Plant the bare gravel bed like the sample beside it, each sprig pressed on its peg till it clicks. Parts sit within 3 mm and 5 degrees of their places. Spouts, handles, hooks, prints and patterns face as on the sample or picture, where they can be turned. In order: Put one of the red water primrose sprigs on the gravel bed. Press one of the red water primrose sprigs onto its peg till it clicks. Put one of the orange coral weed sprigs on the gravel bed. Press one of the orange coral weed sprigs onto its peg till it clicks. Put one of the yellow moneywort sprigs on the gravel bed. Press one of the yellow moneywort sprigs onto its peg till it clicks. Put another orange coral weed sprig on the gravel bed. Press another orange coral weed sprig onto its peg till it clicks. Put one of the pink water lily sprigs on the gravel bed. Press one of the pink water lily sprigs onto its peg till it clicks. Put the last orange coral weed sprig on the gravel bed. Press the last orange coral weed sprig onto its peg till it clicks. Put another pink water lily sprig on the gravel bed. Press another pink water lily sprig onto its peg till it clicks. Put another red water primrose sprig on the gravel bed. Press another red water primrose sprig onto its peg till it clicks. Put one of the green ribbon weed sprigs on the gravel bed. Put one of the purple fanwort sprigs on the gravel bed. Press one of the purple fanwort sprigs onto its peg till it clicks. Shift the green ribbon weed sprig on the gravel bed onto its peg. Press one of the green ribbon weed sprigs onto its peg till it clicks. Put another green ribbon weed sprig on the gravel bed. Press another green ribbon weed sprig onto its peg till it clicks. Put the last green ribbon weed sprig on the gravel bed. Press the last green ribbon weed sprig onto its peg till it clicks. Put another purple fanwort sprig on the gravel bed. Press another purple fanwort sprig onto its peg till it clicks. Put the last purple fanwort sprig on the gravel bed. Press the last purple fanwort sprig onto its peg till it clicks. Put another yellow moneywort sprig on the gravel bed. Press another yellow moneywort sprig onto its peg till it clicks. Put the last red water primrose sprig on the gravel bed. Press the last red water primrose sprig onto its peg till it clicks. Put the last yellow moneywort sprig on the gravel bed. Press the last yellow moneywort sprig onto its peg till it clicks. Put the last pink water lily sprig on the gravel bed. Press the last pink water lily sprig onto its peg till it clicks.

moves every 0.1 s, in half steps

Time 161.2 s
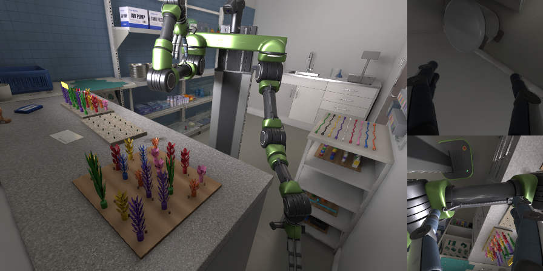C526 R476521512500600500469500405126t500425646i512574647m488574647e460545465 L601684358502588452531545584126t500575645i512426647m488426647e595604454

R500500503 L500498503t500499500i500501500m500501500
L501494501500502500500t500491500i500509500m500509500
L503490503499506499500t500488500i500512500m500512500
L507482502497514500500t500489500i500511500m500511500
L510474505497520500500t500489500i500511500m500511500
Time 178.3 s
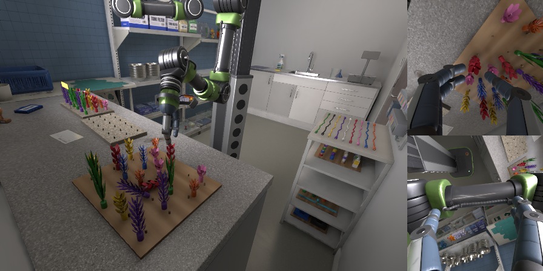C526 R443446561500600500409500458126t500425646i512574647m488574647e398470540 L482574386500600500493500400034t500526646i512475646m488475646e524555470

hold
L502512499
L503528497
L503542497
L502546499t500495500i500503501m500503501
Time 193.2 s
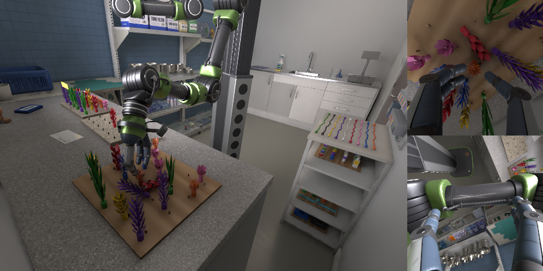C526 R443446561500600500409500458126t500425646i512574647m488574647e398470540 L464586359500600500490500401033t500526646i512476647m488476646e511549449

L500528503t500495500i500505500m500505500
L500520503t500495500i500505500
L503512503t500495500i500505500m500505500
L503506503t500498500i500505500m500505500
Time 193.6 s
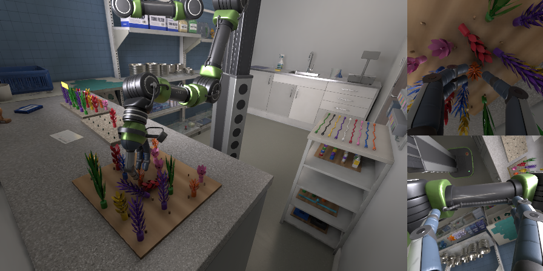C526 R443446561500600500409500458126t500425646i512574647m488574647e398470540 L464590359500600500490500401023t500521646i512480647m488480646e511549449

Li500502500m500501500
Lt500495498i500503499m500502499
Lt500493497i500504498
Lt500493498i500505498m500504499
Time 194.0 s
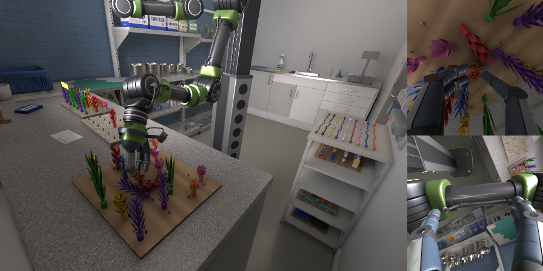C526 R443446561500600500409500458126t500425646i512574647m488574647e398470540 L464590359500600500490500401021t500519645i512481647m488481646e511549449

L501502502
hold
L501498502
L503488503
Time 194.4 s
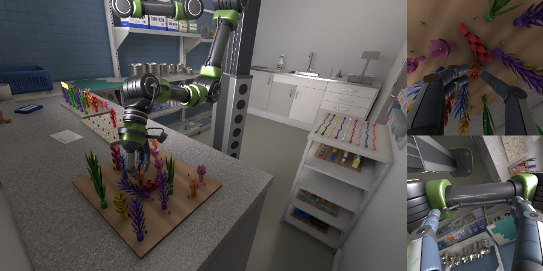C526 R443446561500600500409500458126t500425646i512574647m488574647e398470540 L464590359500600500490500401019t500518645i512482646m488482646e511549449

L503472503
L501448502
L499424506
L491402518
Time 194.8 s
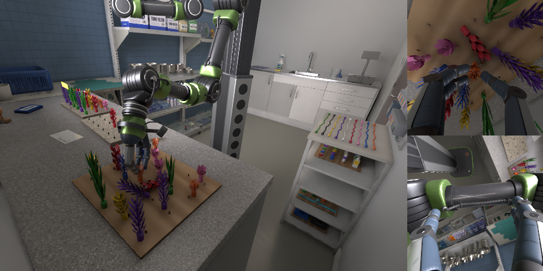C526 R443446561500600500409500458126t500425646i512574647m488574647e398470540 L464584360500600500490500401019t500518645i512482646m488482646e511549448

L479390535
L460394561
L444410587
L431430608501502502500
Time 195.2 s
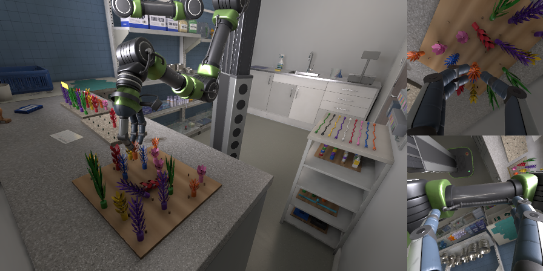C526 R443446561500600500409500458126t500425646i512574647m488574647e398470540 L458568367500600500490500401019t500518645i512482646m488482646e507548448

L424450619503502500500
L421466624i500505499m500505499
L419476628503502500500
L419482628503504500500
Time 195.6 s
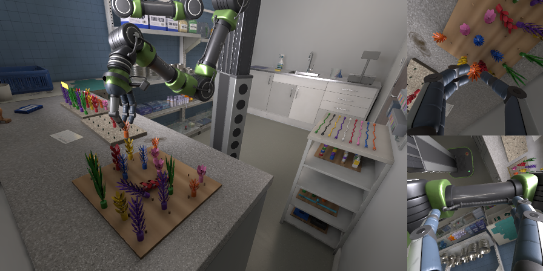C526 R443446561500600500409500458126t500425646i512574647m488574647e398470540 L446561386500600500489500401018t500518645i512483646m488483646e503549454

L417484629504504502500t500497499i500504499m500503499
L417484629i500503500
L417484629504502502500
L416486628i500503499
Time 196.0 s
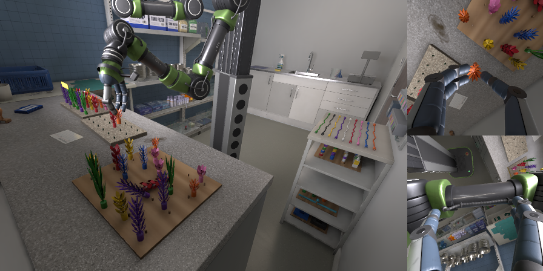C526 R443446561500600500409500458126t500425646i512574647m488574647e398470540 L433559406499600502487501401018t500518645i512483647m488483647e498549461

L418486627503504500500
L416486628
L417486629504504502500
L417486629
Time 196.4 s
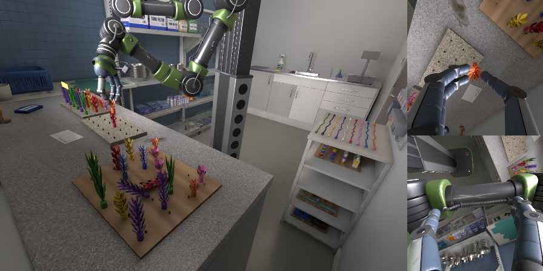C526 R443446561500600500409500458126t500425646i512574647m488574647e398470540 L419557426499600503485502401018t500518645i512483647m488483646e491547466

L419488628
L418494627501502502500
L419506625501502502500
L424528619
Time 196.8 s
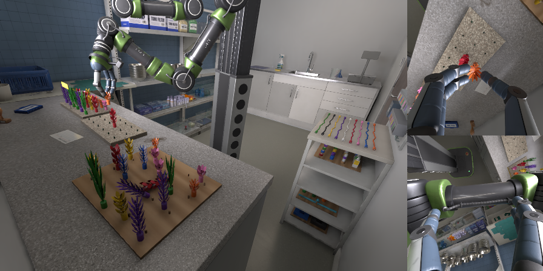C526 R443446561500600500409500458126t500425646i512574647m488574647e398470540 L405556446499600503484503401018t500518645i512483647m488483646e483543473

L432550607501502502500
L449570580
L467582555
L483580530t500496499i500504499m500504498
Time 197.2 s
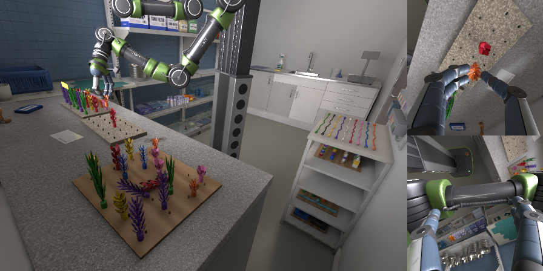C526 R443446561500600500409500458126t500425646i512574647m488574647e398470540 L396566460499600503484503401018t500518645i512483647m488483646e480542478

L493572513t500495499
L500554503t500496499
L503540500501502502500t500497499i500503499m500503499
L503524500
